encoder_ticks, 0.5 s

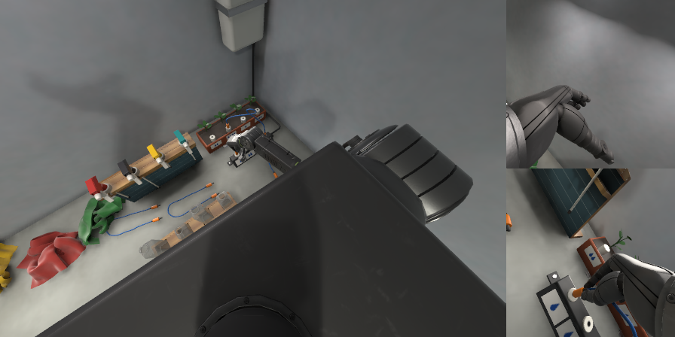R joints 3 17 -15 88 21 -50 -16, 488 -194 82, 5 -9 -99, 90 44 0, 0, tips 11 30 105, 14 45 106, 6 38 56, -8 34 50, -18 34 46. L joints 47 95 -6 143 61 -67 139, 433 283 710, 77 -56 -30, -60 -80 -3, 81, tips 13 10 103, 18 -89 104, 3 -89 105, -11 -90 102, -24 -88 86. Torso joints 916. Base. Head -34 66. Camera 100 -31 783, 34 -23 -91, -56 -83 0
2085,2239,1881,3048,2288,1485,1864,0,11,30,105,14,45,106,6,38,56,-8,34,50,-18,34,46,2581,3126,1977,3675,2739,1282,3626,81,13,10,103,18,-89,104,3,-89,105,-11,-90,102,-24,-88,86,916,0,0,2048,1661,2796

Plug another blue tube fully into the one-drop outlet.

2085,2236,1878,3021,2291,1506,1856,0,14,48,99,16,29,99,6,38,54,-8,36,48,-18,34,43,2559,3099,2010,3673,2735,1257,3612,81,13,10,103,18,-89,104,3,-89,105,-11,-90,102,-24,-88,86,915,0,0,2048,1661,2796
